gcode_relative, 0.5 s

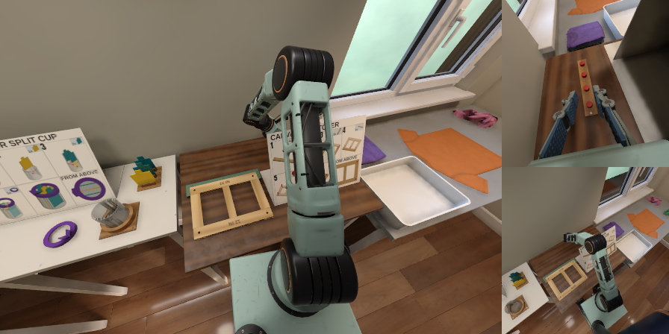R 600 -181 74, 12 -73 -67, -99 -16 0, 35. Base. Camera -5 122 643, 63 -10 -77, -16 -99 0

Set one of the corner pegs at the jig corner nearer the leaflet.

G91 G1 X-1.3 Y2.9 Z-24.5
